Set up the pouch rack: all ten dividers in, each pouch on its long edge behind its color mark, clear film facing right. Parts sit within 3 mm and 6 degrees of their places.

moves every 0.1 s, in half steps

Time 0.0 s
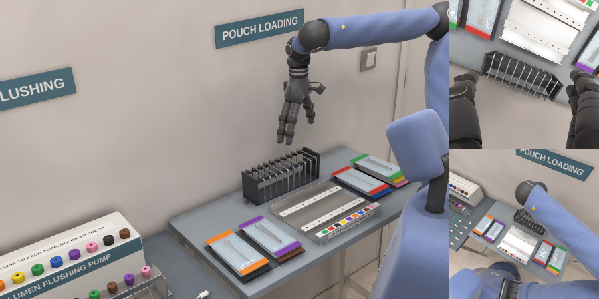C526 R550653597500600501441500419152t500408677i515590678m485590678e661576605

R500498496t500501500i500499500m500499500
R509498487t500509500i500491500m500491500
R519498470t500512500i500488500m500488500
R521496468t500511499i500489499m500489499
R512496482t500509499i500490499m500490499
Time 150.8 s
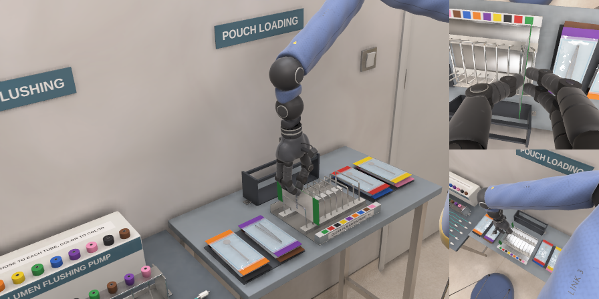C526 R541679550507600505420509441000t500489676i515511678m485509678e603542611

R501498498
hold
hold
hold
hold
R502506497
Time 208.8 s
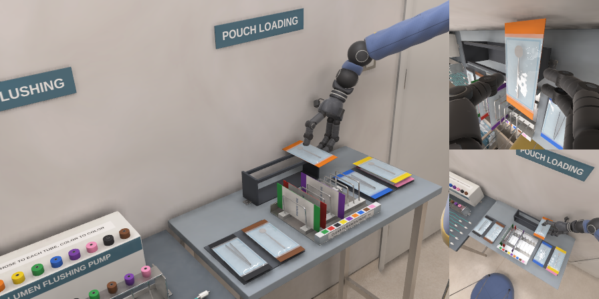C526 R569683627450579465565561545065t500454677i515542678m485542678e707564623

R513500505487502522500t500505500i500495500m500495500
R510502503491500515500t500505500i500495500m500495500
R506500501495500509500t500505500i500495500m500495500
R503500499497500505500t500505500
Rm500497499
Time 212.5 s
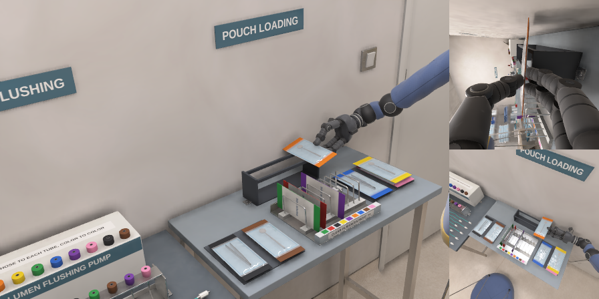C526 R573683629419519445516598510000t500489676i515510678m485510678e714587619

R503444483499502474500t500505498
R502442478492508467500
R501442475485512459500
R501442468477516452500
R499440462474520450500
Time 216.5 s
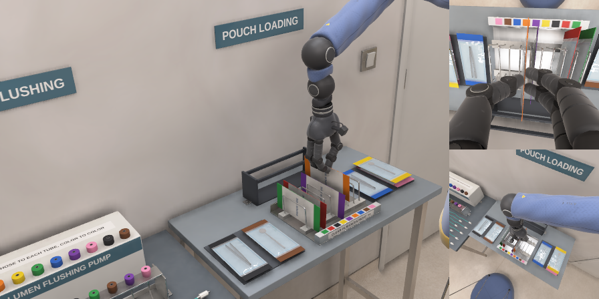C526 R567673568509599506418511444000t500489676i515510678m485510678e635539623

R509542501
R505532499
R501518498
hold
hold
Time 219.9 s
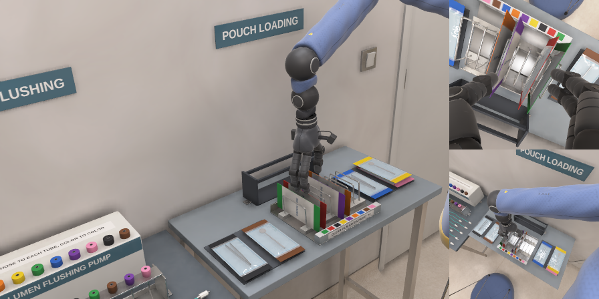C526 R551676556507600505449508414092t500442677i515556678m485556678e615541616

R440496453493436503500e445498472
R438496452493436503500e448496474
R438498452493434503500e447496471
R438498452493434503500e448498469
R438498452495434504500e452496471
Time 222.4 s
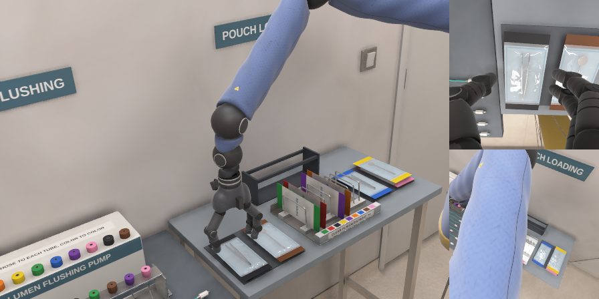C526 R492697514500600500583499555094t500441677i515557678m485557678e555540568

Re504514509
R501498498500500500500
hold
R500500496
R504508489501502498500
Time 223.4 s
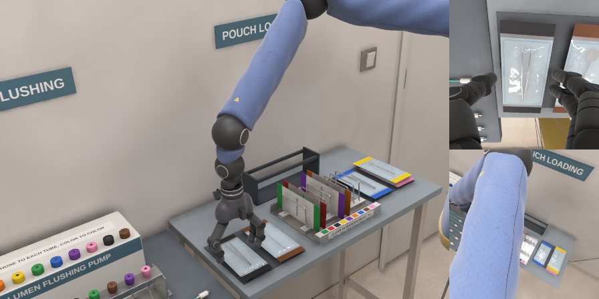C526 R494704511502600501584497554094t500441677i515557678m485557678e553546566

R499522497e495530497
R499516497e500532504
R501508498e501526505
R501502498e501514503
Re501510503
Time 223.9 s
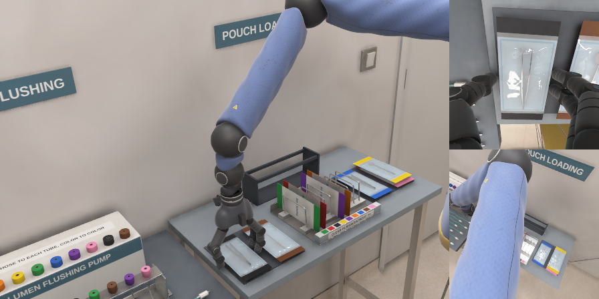C526 R494708511502600502584497554094t500441677i515557678m485557678e553551567

hold
hold
hold
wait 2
R502500497
hold
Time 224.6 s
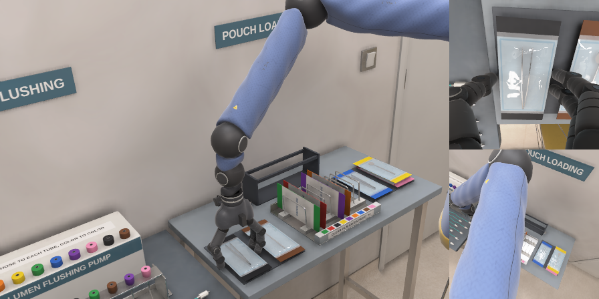C526 R494708511502600502584497554094t500441677i515557678m485557678e553552567

R501502498
R499498497
hold
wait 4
R502498497
R504500498500498500500t500505500i500496500m500496500
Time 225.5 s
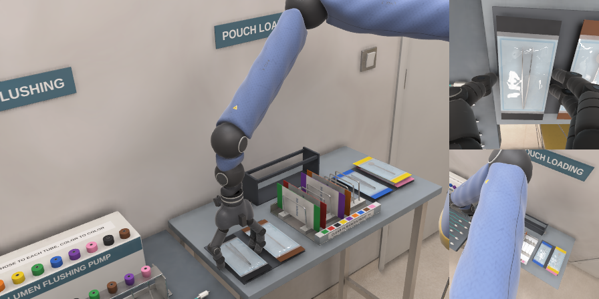C526 R494708511502600502584497554094t500441677i515558678m485558678e553552567

Ri500495500m500495500
Rt500505500i500495500
Rt500499500i500495500m500495500
Rt500499500i500495500m500495500
Ri500500501
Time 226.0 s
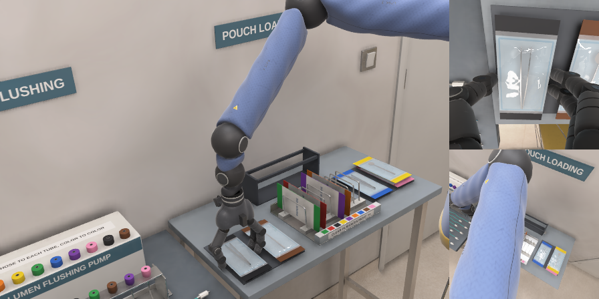C526 R494708511503600502584497555088t500443677i515554678m485554678e553552567

Ri500501500m500495500
Rt500503500i500498500m500499500
R499500497t500504500i500496500m500499500
hold
Rt500504500m500498500
Ri500496500
hold
R501498498
R501488498
R501476498
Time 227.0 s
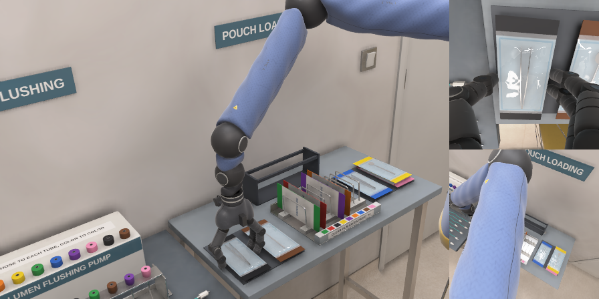C526 R494708511502600502584497555085t500444677i515552678m485552678e553551567

R500456496
R500440496t500504500i500497500m500497500
R499416497
R502400501
R507396511e526426515
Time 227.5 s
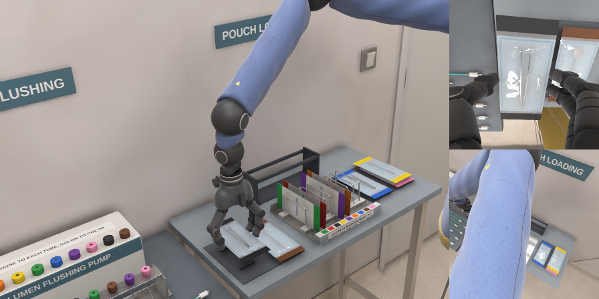C526 R494690511502600502584498555084t500445677i515552678m485552678e557538570

R518408525e533430522
R533438554
R549474578502500497500
R556494594
R555500591500498496500i500496500m500497500e555490556
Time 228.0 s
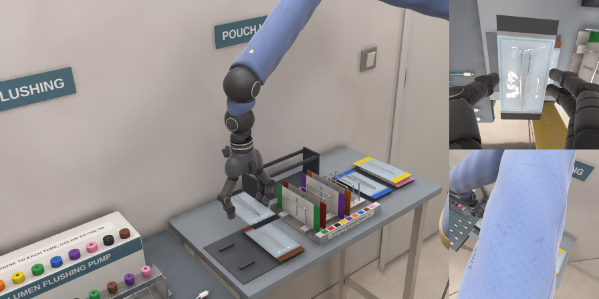C526 R504677527503600502584496555083t500446677i515552678m485552678e569526581

R557498592e555488552
R556496589502500497500e564508564
R555496591e573526573
R560500591502500497500e575528570
R557498592e579534568
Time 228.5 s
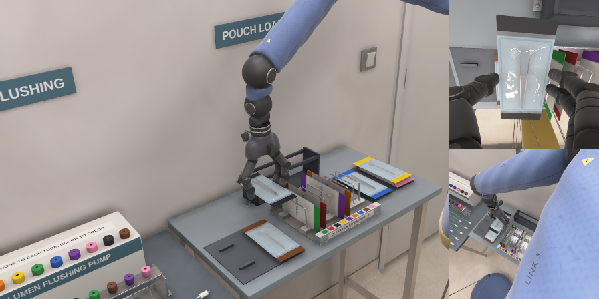C526 R519677552505600503583494555082t500446677i515551678m485551678e589527598

R555498591504500498500e579532563
R555498591t500504500e576518552
R556498589502498497500e579526551
R556498589502498497500e583532552
R557498592e576518540
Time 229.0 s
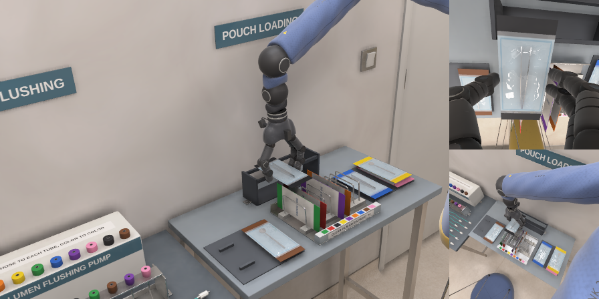C526 R534677576507600504583492556082t500446677i515550678m485551678e611534613

R555496591504500498500e571508533
R555496591e581526536
R555496591502500497500e582528535
R557498592502500497500
R556498589
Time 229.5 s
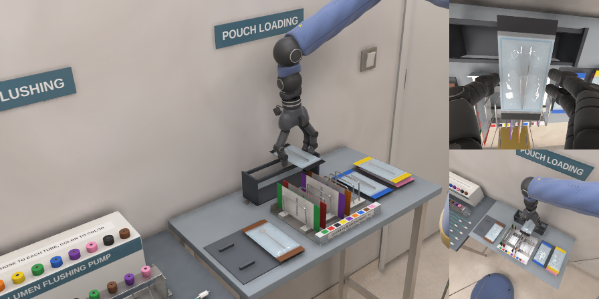C526 R550677601509599505582490556081t500447677i515550678m485551678e632537622

R556498589504500498500
R551502583504498498500
R544508570i500497500m500497500
R531518546
R514524520
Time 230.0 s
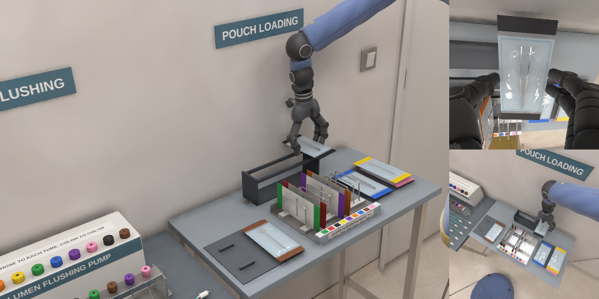C526 R562680621510599507582488556081t500447677i515550678m485550678e647539625

R502516504e498526503
R499504497503500499500
hold
hold
R500506496
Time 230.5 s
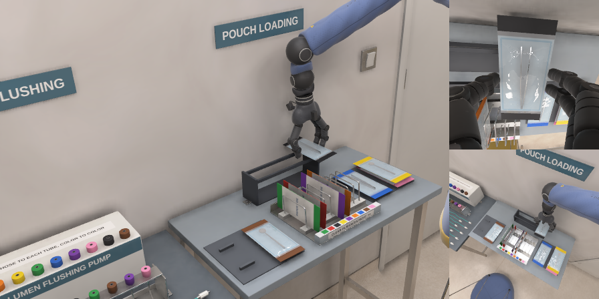C526 R563682622511599508582487556081t500447677i515550678m485550678e647542626

R499516497
R499522497
R501518498
R502510497t500501500i500499500m500499500
Rt500499500i500501500m500501500
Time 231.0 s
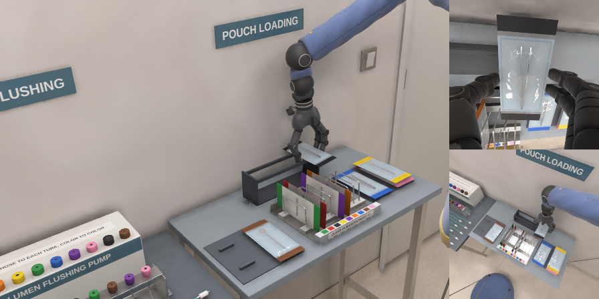C526 R562687622511599508582487556081t500447677i515550678m485550678e645544626

Rt500497500i500503500m500503500
Rt500496500i500504500m500504500
Rt500495500i500505500m500505500
Rt500495500i500507500m500507500
hold
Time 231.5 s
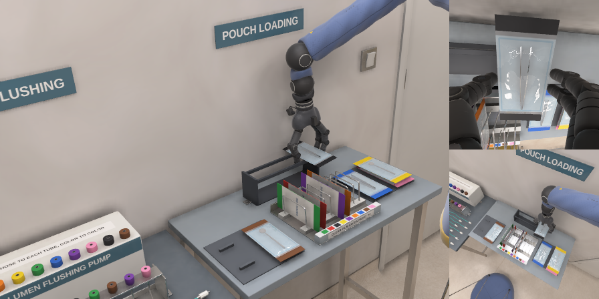C526 R562687622511599508582487556092t500441677i515555678m485555678e645545626

hold
hold
hold
R502494497494500506500e528522507
R503494499490500513500t500503500i500497500m500497500e564538514
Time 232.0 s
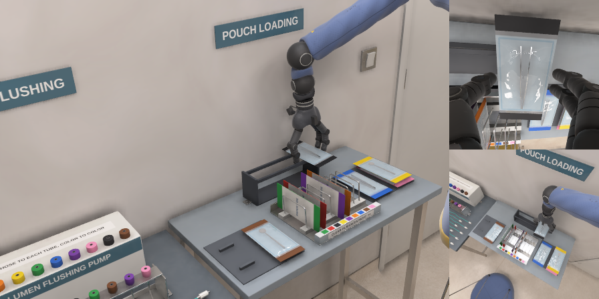C526 R562687622508600505582490557097t500440677i515559678m485559678e648546626

R510490503485502521500t500504500i500498500m500498500
R511488504482502527500i500498500m500498500
R511484504481500528500t500503500i500496500m500496500
R511484504481500528500t500503500i500496500m500496500
R511486504481500528500i500496500m500496500
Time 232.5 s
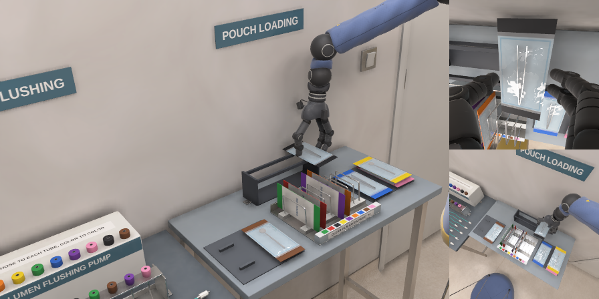C526 R564684624485598490581518556087t500445677i515554678m485554678e673552628

R513490505481500528500t500504500i500495500m500495500
R515492506481500528500t500504500i500495500m500495500
R515492506481500528500t500508500i500495500m500495500
R515494506478500529500t500504500i500495500m500495500
R515498506478500529500t500505500i500495500m500495500
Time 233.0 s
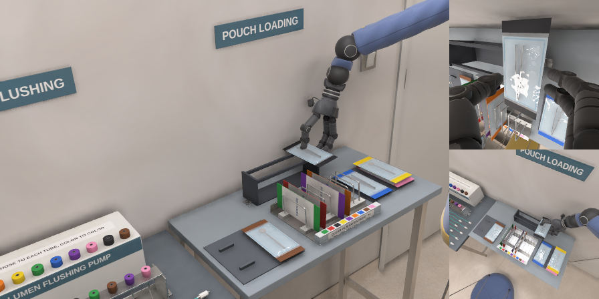C526 R568683625462589474573546550073t500452677i515548678m485547678e696559626

R515498509481500528500t500505500i500495500m500495500
R517498507481502528500i500495500m500495500
R516500505482502527500t500505500i500495500m500495500
R513500505483500525500t500505500i500495500m500495500
R510500506489500519500t500505500i500495500m500495500
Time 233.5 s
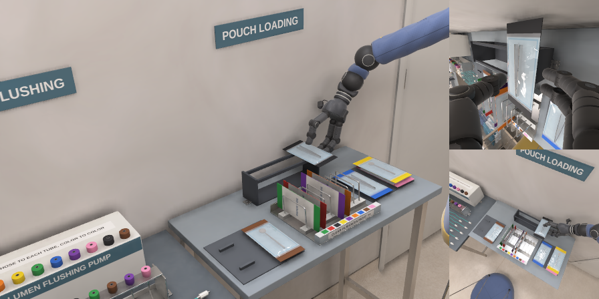C526 R571683628444573461560568541059t500459677i515541678m485540678e711566622

R508500502493500512500t500506500i500495500m500494500
R504498500496500507500t500501500i500499500m500499500
Rt500504499i500496499m500497499
Rt500502500i500497500
Rt500504499i500497499m500497499
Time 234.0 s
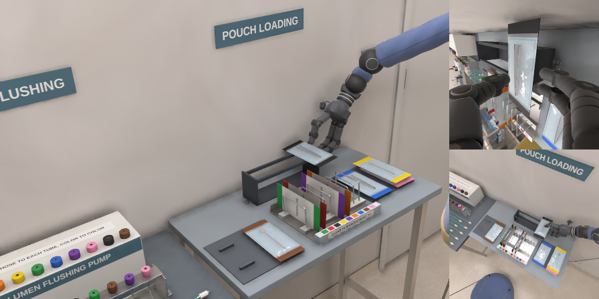C526 R571683628441570459557572540049t500464677i515536678m485536678e713567621

R501498498499500502500t500503500i500497500m500497500
R505502503493502512500t500505500i500495500m500496500
R510506506485502521500m500492500
R513510505481502528500t500505500i500495500m500496500
R509510505480500530500t500505500i500492500m500493500
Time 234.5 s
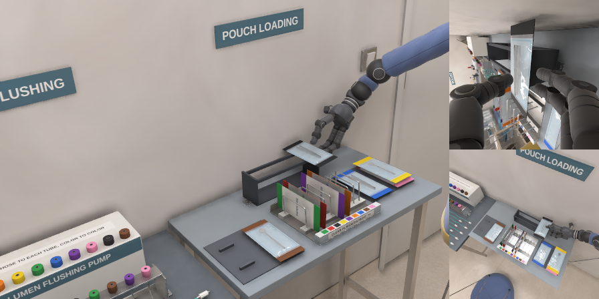C526 R573685629431555453545584531037t500470676i515530678m485529678e716571620

R508510502480500530500t500505500i500495500m500496500
R504510500480500530500t500505500i500492500m500492500
R502508497480502530500t500505500i500495500m500496500
R499508495480502530500t500505500i500495500m500493500e479554499
R499506495482502526500t500505500i500495500m500496500e478556498
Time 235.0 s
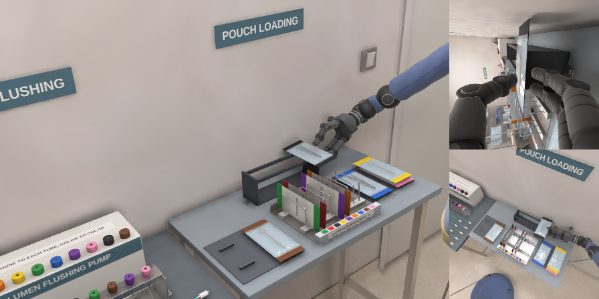C526 R573687630420527446522596515020t500478676i515521678m485521678e715582619

R499502495485500521500t500505500i500495500m500496500
R500502496488500516500t500505500i500495500m500496500
R500500496493500512500t500505500i500495500m500496500
Rt500505500i500495500m500496500
Rt500504500i500495500m500496500
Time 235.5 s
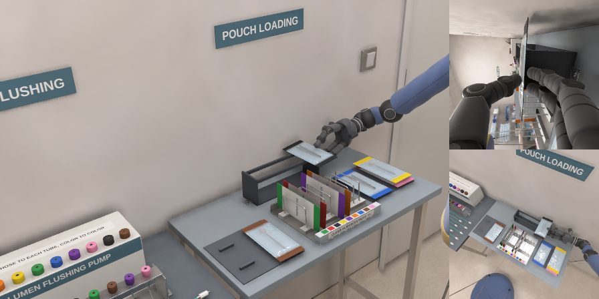C526 R573688630418515444512599508007t500485676i515514678m485515678e712591618

R498496496499502502500t500504500i500495500m500496500
R499496497t500505500i500495500m500496500
Rt500499500i500495500m500496500
Rt500499500i500499500m500496501
Ri500500499m500499500
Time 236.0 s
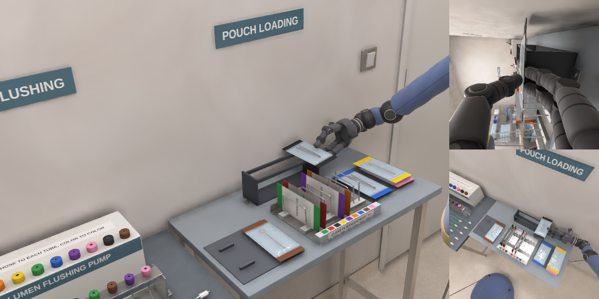C526 R573688630418514445512599508001t500486677i515510679m485510678e713592618

Rt500506498i500497498m500499499
Rt500508497i500494498m500498498
hold
Ri500494498m500496498
R500494496501500498500
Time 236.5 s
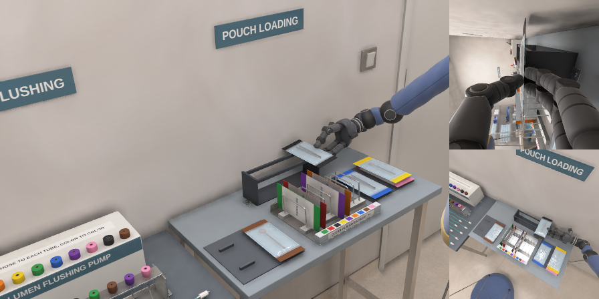C526 R573688630418514445512599508000t500489676i515509678m485510677e713592618

R500478493505500496500
R501462491506500490500m500497499
R500448488504500481500
R499444483499502474500
R498442476492508467500
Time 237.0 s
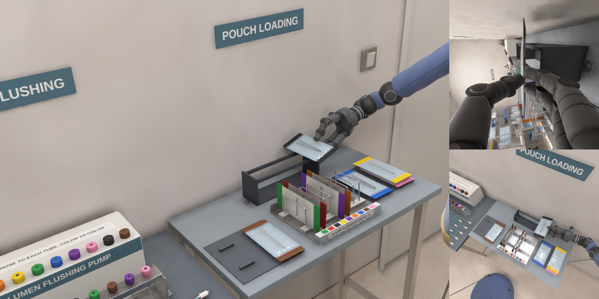C526 R572678627420527446526596508000t500489676i515508678m485510678e718581618

R495442469483512458500
R494442464477516452500
R489442456474518450500
R487444448473524447500
R484444441473528444500
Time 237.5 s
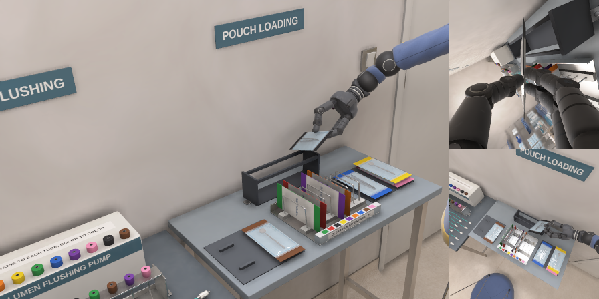C526 R570664617427549452563574479000t500489676i515508678m485510678e727570616

R480448435472534441500
R477452428470538440500
R476458423470544440500e470478515
R475462420470548440500e456478520
R474468422475552444500e445478523
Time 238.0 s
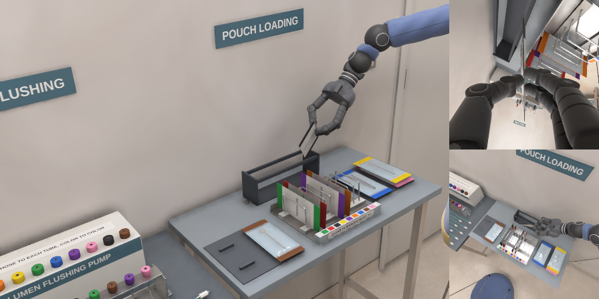C526 R565654598442571461573525436000t500489676i515508678m485510678e723564618

R474474422476552446500
R475480425480554451500
R475484429482556452500
R476490430485558454500
R476494435488558458500e396476522
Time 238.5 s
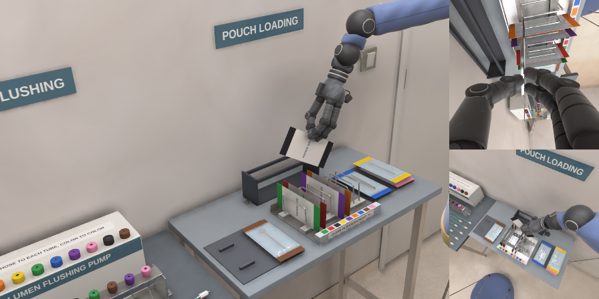C526 R558651581459587473533487407000t500489676i515508678m485510678e702560625

R478498436489560459500
R478502438491562460500
R478506443496564460500
R481510447498566464500e369478501
R482512452500566465500e370478495
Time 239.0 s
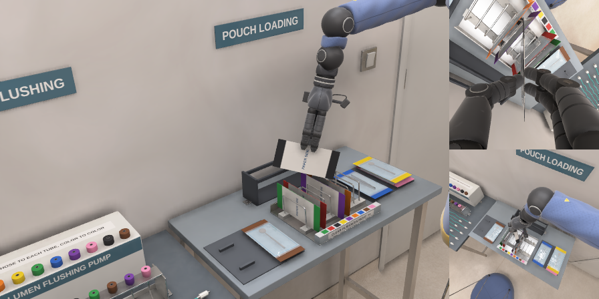C526 R553654567478597486471480406000t500489676i515508678m485510678e669554629

R486516461502564469500e382484491
R486516469505560473500e390470486
R489518475507556476500e398444479
R491518480509552480500e404434473
R495518485510546483500e418450474
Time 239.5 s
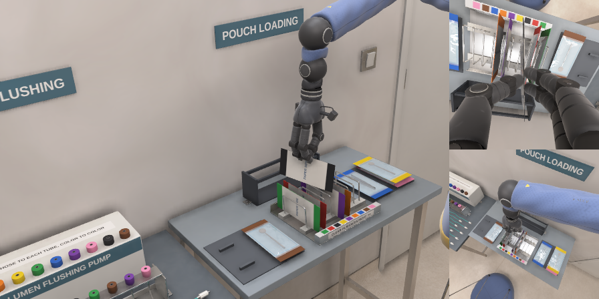C526 R550659561495600497426495433000t500489676i515508678m485510678e639543624

R497512489508536486500e434452475
R499508495504522493500e465470484
hold
hold
R502498497
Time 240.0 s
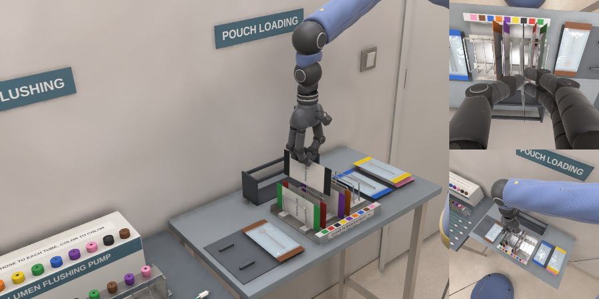C526 R550661561500600500417500444000t500489676i515508678m485510678e630536621

R500500493501500498500
R500512484503506495500
R500526477505512491500
R501542479504510493500
R501552487504506498500
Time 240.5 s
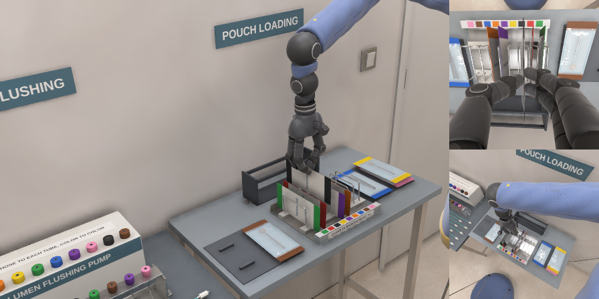C526 R550668557504600503414505449000t500489676i515508678m485510678e622539619

R505552496e487534499
R507546500
R507538500500500500500
R505530499
R501514498
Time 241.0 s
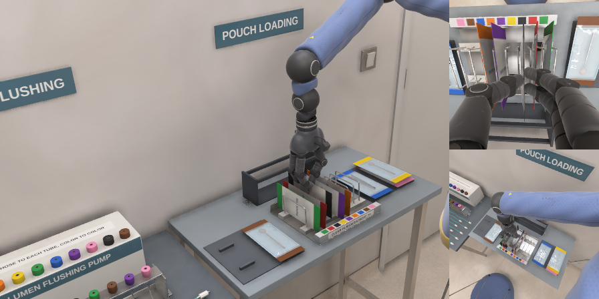C526 R551679558505600503414505450000t500489676i515508678m485510678e620546619

hold
hold
R502498497
R504506498
R505514499
R504516500
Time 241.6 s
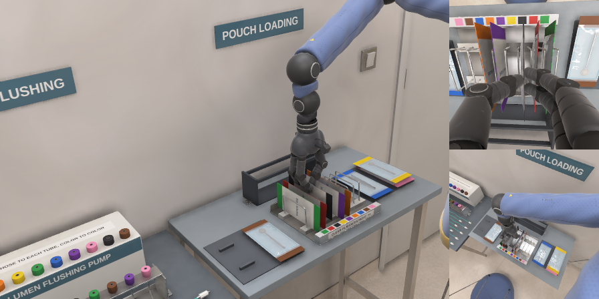C526 R552681558505600503414505450000t500489676i515508678m485510678e620548619

R503514499
hold
R501500498t500504499m500498499
Rt500501500i500499500m500499500
Rt500499500i500501500m500501500
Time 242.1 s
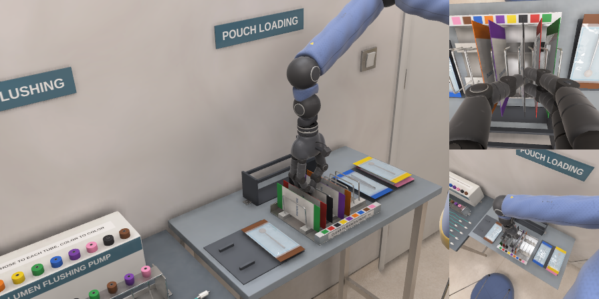C526 R552683558504600503414505450000t500488676i515508678m485511678e620550620

Rt500498500i500502500m500502500
hold
hold
Ri500503500
hold
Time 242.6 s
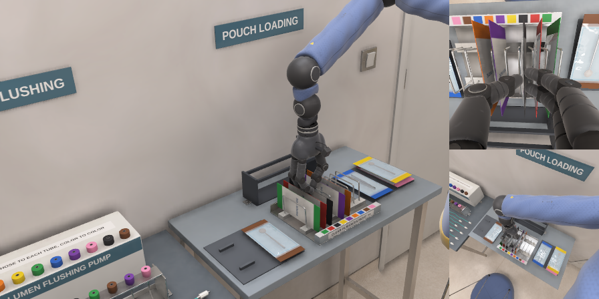C526 R552683558504600503414505450003t500486677i515510678m485513678e620550620

hold
R500488496t500499500
R502478497500498500500t500495500i500504500m500504500
R510466506500494500500t500487500i500513500m500512500
R521462515500486500500t500480500i500520500m500520500e536472510
